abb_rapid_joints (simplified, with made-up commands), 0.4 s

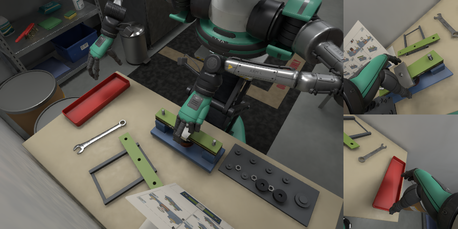R joints 87 102 -78 139 -117 65 -125, 404 -341 956, 0 2 -100, 98 -19 -1, 96, tips 15 -12 123, 21 106 124, 4 106 125, -13 107 122, -28 104 102. L joints 113 46 -104 130 59 -78 89, 443 77 956, 0 0 -100, -100 1 0, 96, tips 15 10 124, 23 -103 125, 6 -104 125, -10 -40 66, -21 -39 59. Torso joints 229. Base. Camera 772 282 1542, -46 -38 -80, -60 80 -3
T_ROB_R: MoveAbsJ [86.8,102.2,-78.4,139.0,-116.9,64.5,-124.8], v10, fine, tool0;
T_ROB_R: g_MoveTo 96.0;
T_ROB_R: Set_thumb [15.0,-12.0,123.1];
T_ROB_R: Set_index [21.1,105.6,124.2];
T_ROB_R: Set_middle [4.0,106.3,125.3];
T_ROB_R: Set_ring [-12.5,106.7,121.6];
T_ROB_R: Set_little [-28.1,104.4,102.2];
T_ROB_L: MoveAbsJ [113.0,46.0,-103.5,130.4,58.6,-78.3,88.7], v10, fine, tool0;
T_ROB_L: g_MoveTo 96.0;
T_ROB_L: Set_thumb [14.8,9.5,123.8];
T_ROB_L: Set_index [23.4,-103.0,125.2];
T_ROB_L: Set_middle [6.4,-103.5,125.1];
T_ROB_L: Set_ring [-9.7,-40.0,65.6];
T_ROB_L: Set_little [-21.2,-38.6,59.0];
Set_torso [229.3];
Set_base [0.0,0.0,0.0];

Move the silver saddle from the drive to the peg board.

T_ROB_L: g_MoveTo 81.4;
T_ROB_L: Set_thumb [15.0,-0.9,124.1];
T_ROB_L: Set_index [23.3,-94.6,125.5];
T_ROB_L: Set_middle [6.4,-96.0,125.1];
T_ROB_L: Set_ring [-9.7,-40.0,65.1];
T_ROB_L: Set_little [-21.0,-38.5,58.8];
Set_base [0.2,-0.1,0.0];
